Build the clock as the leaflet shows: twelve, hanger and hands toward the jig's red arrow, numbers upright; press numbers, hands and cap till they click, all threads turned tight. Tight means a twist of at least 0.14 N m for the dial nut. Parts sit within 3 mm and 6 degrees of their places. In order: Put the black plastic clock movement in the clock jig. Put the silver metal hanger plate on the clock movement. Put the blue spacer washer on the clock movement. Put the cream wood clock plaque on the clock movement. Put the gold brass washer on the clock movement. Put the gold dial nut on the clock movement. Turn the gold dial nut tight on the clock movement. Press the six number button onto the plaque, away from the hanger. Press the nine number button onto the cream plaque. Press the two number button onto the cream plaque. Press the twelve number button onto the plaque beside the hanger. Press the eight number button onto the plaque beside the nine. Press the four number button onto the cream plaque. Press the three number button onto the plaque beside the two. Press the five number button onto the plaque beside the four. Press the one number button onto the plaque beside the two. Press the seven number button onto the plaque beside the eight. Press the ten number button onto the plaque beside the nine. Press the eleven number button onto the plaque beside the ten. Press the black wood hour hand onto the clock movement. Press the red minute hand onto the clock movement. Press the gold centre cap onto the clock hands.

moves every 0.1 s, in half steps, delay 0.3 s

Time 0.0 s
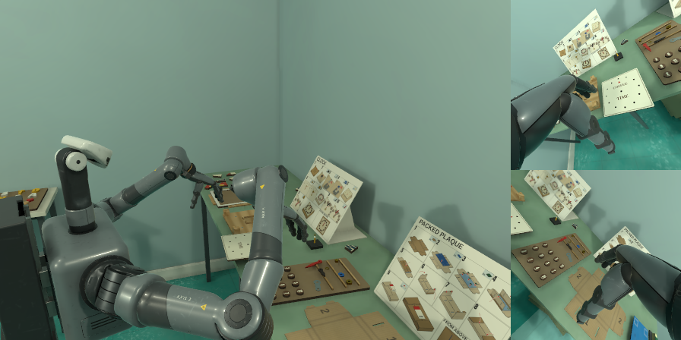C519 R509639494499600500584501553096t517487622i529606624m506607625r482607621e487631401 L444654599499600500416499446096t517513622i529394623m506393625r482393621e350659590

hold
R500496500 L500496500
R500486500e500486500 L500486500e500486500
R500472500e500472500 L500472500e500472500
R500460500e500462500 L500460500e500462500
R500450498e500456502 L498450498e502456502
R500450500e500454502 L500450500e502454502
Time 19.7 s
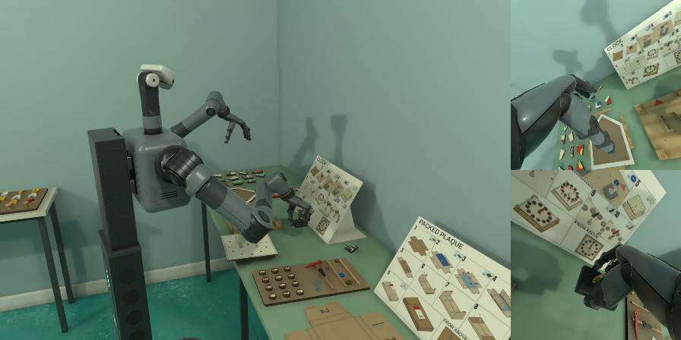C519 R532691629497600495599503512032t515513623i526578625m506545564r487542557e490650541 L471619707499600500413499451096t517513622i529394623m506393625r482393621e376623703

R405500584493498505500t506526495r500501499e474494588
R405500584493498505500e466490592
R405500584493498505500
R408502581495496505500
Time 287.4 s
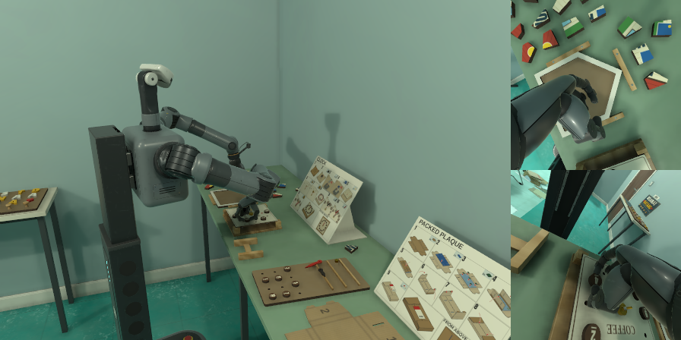C519 R480702652497600499400497500010t516528607i525564609m506545563r486543556e496630573 L475686740541571443528430434015t517475607i526432609m506456574r487460567e387593719

R502506498
R500510500
R500510500
R500510500
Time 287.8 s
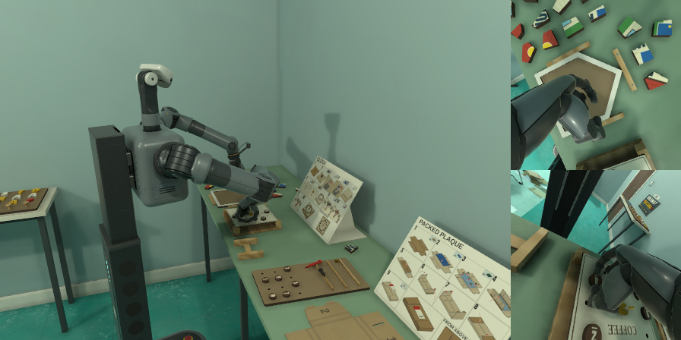C519 R480703652497600499400497500010t516528608i525564609m506545563r486543556e496630573 L475686740541571443528430434015t517475607i526432609m506456574r487460567e387593719

hold
hold
R500506498t501504499i499495498
R500502498t500501500i500499500
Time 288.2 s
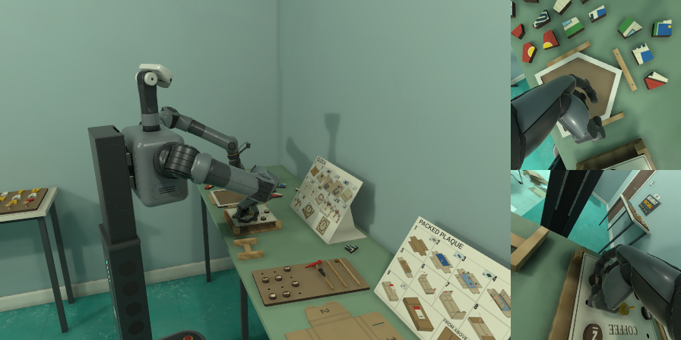C519 R480703652497600499400497500010t516528607i525564609m506545563r486543556e496630573 L475686740541571443528430434015t517475607i526432609m506456574r487460567e387593719

Rt500499500i500501500
R502500500t500498500i500502500
R500494498t500497501i500502500
R500482500t500498500
R500464500
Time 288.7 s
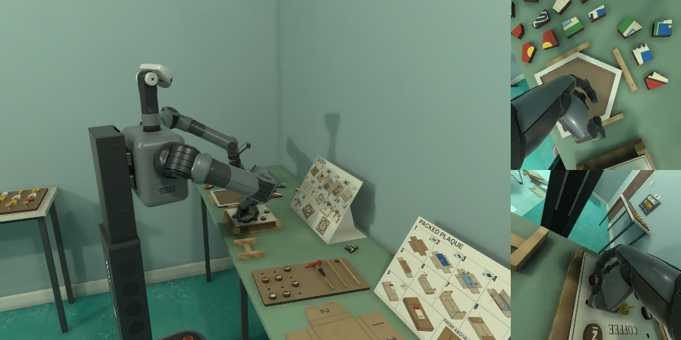C519 R480703652497600499400497500012t516527607i526565609m506545563r486543556e496630573 L475687740541571443528430434015t517475607i526432609m506456574r487460567e387593719

R501452496500502500500t501500500i500501500m500499504r500499503
R508454483500506500500i500501500m500498507r500499505e520476469
R515464464500512500500m500498508r500499505
R531480433500524500500m500500506r500499505
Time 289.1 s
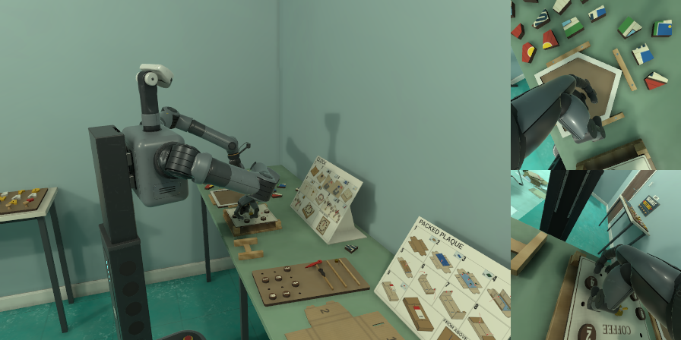C519 R481696652497600499400497501014t516525607i526567609m506545564r486543557e498628571 L475686740541571443528430434015t517475607i526432609m506456574r487460567e387593719

R543494405500534500500m500501505r500499505
R550500392500536500500r500499504e508484368
R549500390500536500500r500499503e499474373
R550500392500536500500e487470379
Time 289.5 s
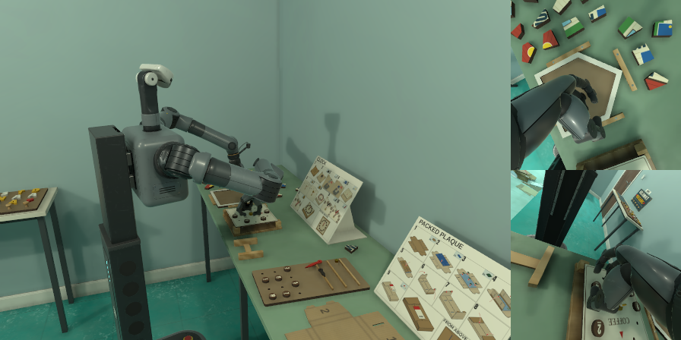C519 R487691639498600500402498517014t517525607i526568609m506543573r487541564e502625552 L475687740541571443528430434015t517475607i526432609m506456574r487460567e387593719

R548500392500536500500e476468386
R548502392500536500500e469462395
R550502392498536500500
R550500394498536500500
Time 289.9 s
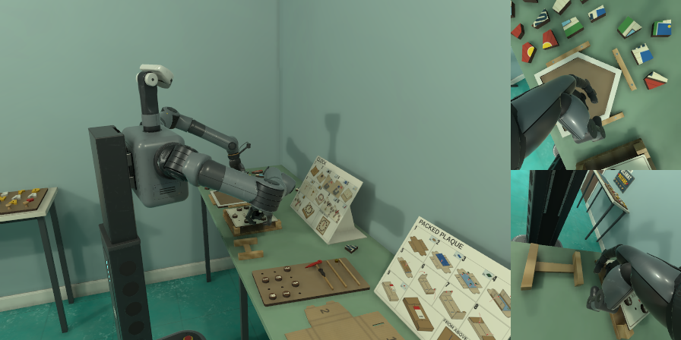C519 R497691615499600501410498544014t517525607i526568609m506544575r487540567e500619525 L475686740541571443528430434015t517475607i526432609m506456574r487460567e387593719

R550500394500538500500
R548502394500538500500
R548502392498536498500
R546510397498536498500e464452459
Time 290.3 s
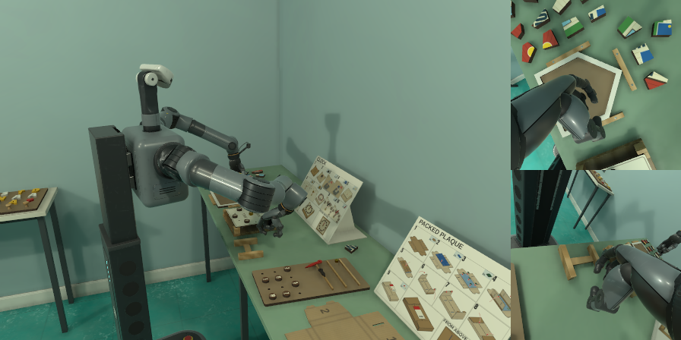C519 R508692591499600501426498567014t517525607i526568609m506544575r487540567e491609506 L475686740541571443528430434015t517475607i526432609m506456574r487460567e387593719

R544524407500536500500e474464473
R531548435500524500500 L500500500
R516564468
R504562487
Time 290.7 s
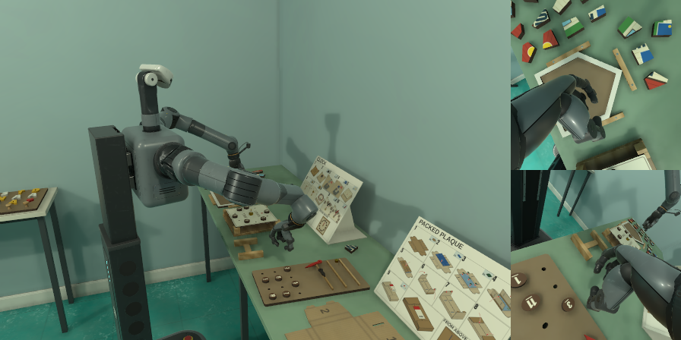C519 R518694569500600501448499585014t517525607i526568609m506544575r487540567e483599496 L475686740541571443528430434015t517475607i526432609m506456574r487460567e387593719

R502546498
R500524502
hold
hold
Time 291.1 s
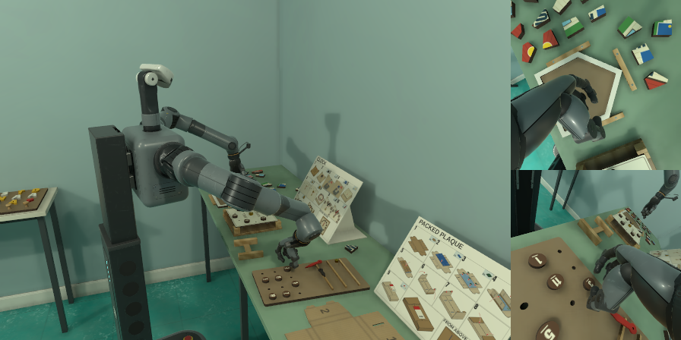C519 R520706565500600501451499587014t517525607i526568609m506544575r487540567e483605497 L475687740541571443528430434015t517475607i526432609m506456574r487460567e387593719

hold
R500508500498500500500
R500516502
R498518502
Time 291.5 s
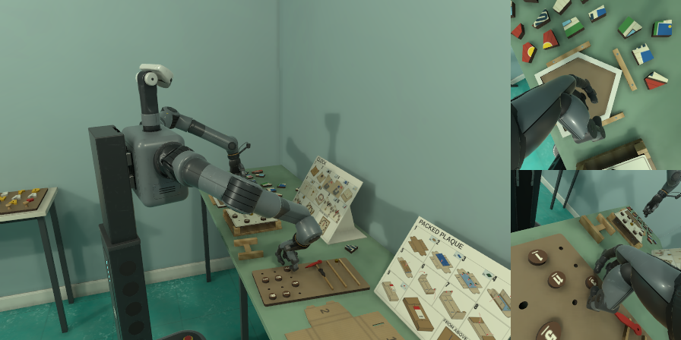C519 R520707565500600501451499587014t517525607i526568609m506544575r487540567e484606498 L475686740541571443528430434015t517475607i526432609m506456574r487460567e387593719

R498514500
hold
R500502500
hold
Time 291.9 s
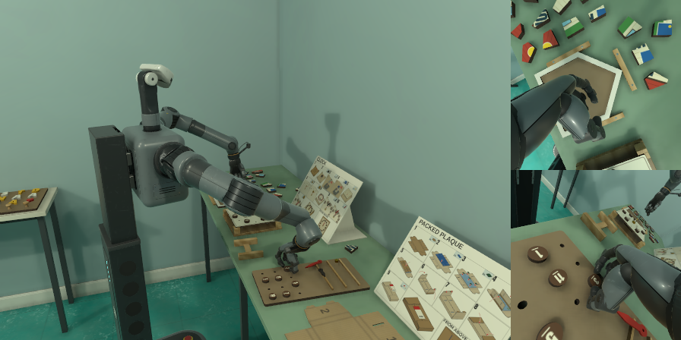C519 R520711565500600500451500587014t517525607i526568609m506544575r487540567e484609498 L475686740541571443528430434015t517475607i526432609m506456574r487460567e387593719

hold
R500498500t501503500i500498500
R500496502t500505500i499495500
hold
Rt500499500i500500499
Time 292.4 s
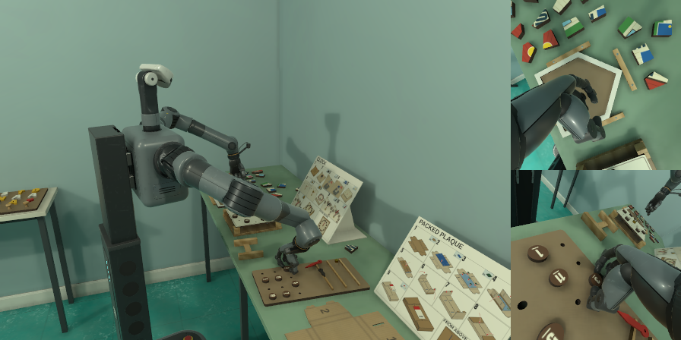C519 R520711565500600500451500587013t517526608i526567609m506544575r487540567e484609498 L475686740541571443528430434015t517475607i526432609m506456574r487460567e387593719

Rt501501499i500498499m500500499r500500499
Rt501504498i500496498m500500497r500500497
R500494500t501506498i500495498
R500484500m500500497r500500497
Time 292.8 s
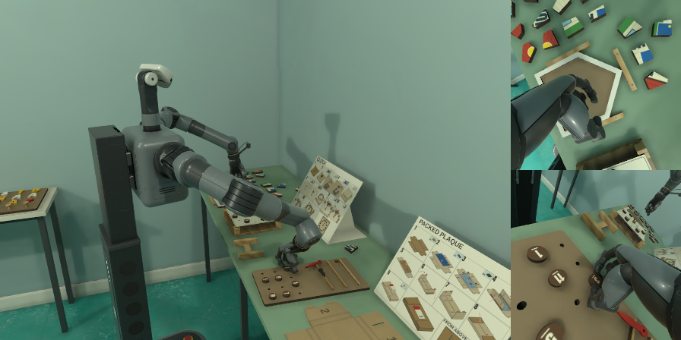C519 R520710565500600500451500587012t517526608i526565609m506544574r487540566e484608498 L475686740541571443528430434015t517475607i526432609m506456574r487460567e387593719

R500468500t501506498i500494498m500500497r500500497
R496454503500498500500m500500497r500500497
R494432515m500500497r500500497
R489418534m500500497r500500497
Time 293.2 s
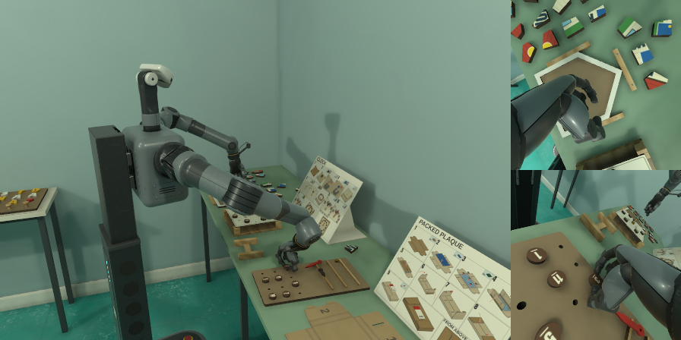C519 R520707565500600500451500587010t517528607i526564608m506544571r487540563e484606498 L475686740541571443528430434015t517475607i526432609m506456574r487460567e387593719

R477440566
R467472597500498502500m500500497r500501498e523510521
R463492614502498502500
R464498618502498502500
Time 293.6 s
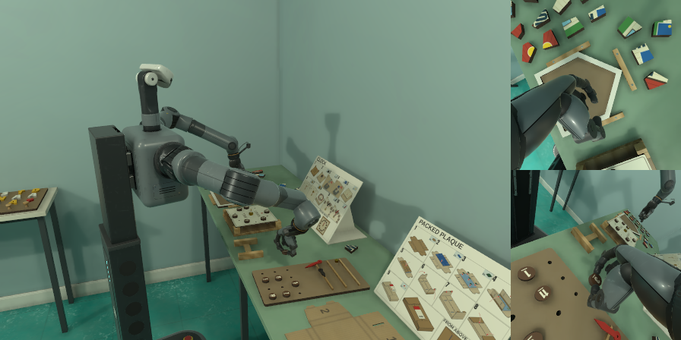C519 R518692573500600500450501587010t517528607i526564609m506544567r487540559e483599497 L475686740541571443528430434015t517475607i526432609m506456574r487460567e387593719

R461500614m500501498r500501499
R459498615502498500500
R459498615e535544562
R461500614502498502500e534542570
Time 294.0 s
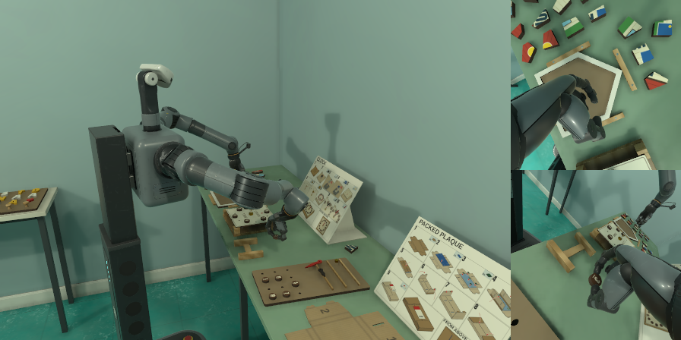C519 R509692598499600500449499586010t517528607i526564609m506544564r487542558e491608506 L475687740541571443528430434015t517475607i526432609m506456574r487460567e387593719

R463500614e531540578
R461500614e528534585
R461500614504498499500
R463502610
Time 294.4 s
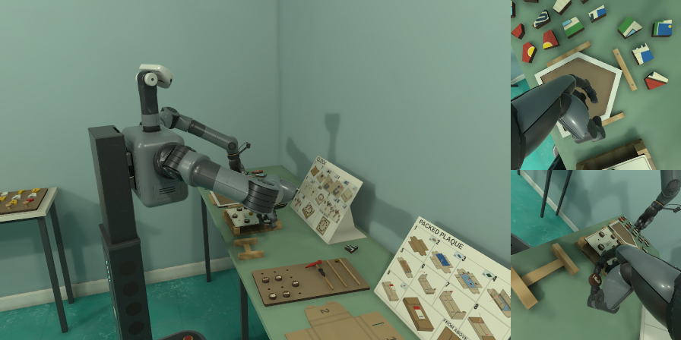C519 R501692623498600500447499585010t517528607i526564609m506545563r487542557e498618521 L475686740541571443528430434015t517475607i526432609m506456574r487460567e387593719

R468516593
R477530570502500500500
R487538536
R496538513
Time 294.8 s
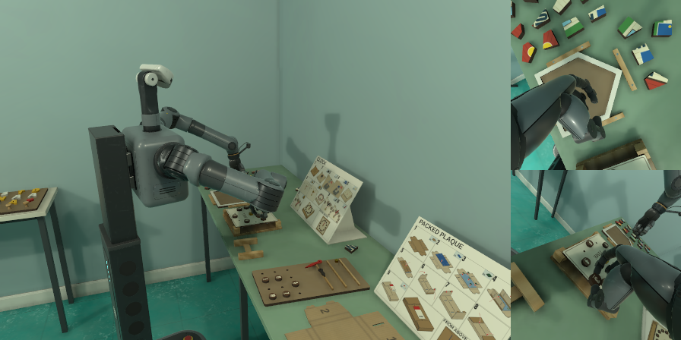C519 R493693647498600501446498584010t517528607i526564609m506545563r487542557e502625541 L475686740541571443528430434015t517475607i526432609m506456574r487460567e387593719

R502526500
hold
R500500498
hold
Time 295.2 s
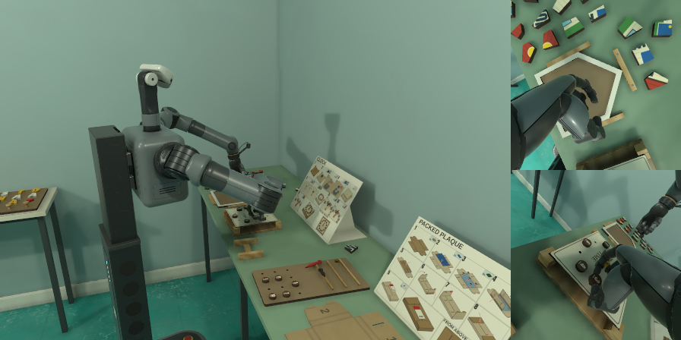C519 R491700652498600501446498584010t517528607i526564609m506545563r487542557e500629547 L475686740541571443528430434015t517475607i526432609m506456574r487460567e387593719

Rt501507498i499493497r500501499
R500504500500496502500t501509497i499492496
R498508500
R499508504t502509497i499491496
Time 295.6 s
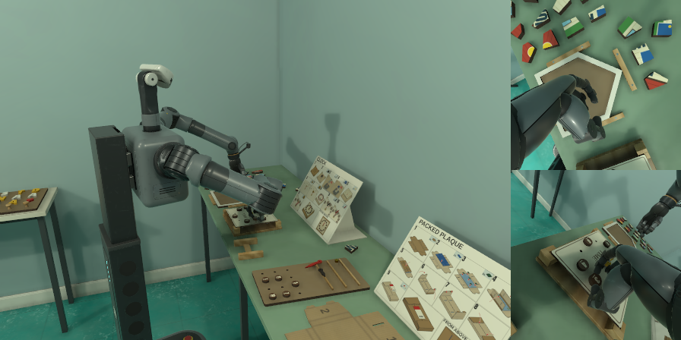C519 R491700652498600502446497584010t517528607i526564609m506545563r486542557e500629546 L475686740541571443528430434015t517475607i526432609m506456574r487460567e387593719

R499508506500498500500
R499506506
R501504504
R500504500
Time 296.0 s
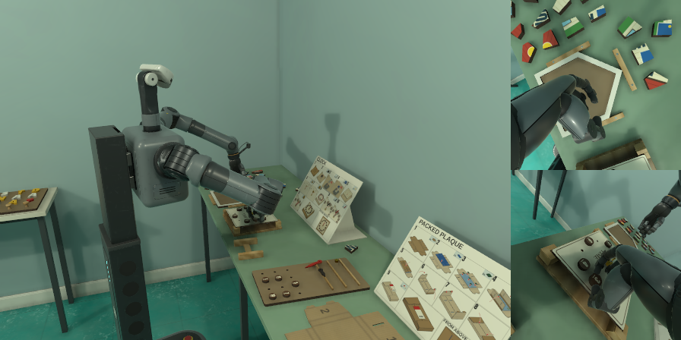C519 R491702652497600502444497583010t516528607i526564609m506545563r486543556e500630548 L475686740541571443528430434015t517475607i526432609m506456574r487460567e387593719

R500506498
R498510498
R498510500
R498510500
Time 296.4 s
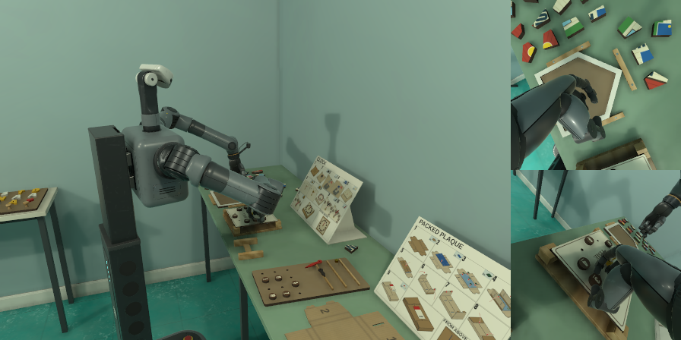C519 R491703652497600502444497583010t517528607i525564609m506545563r486543556e500631548 L475686740541571443528430434015t517475607i526432609m506456574r487460567e387593719

R498510500
R498510500500500500500
hold
hold
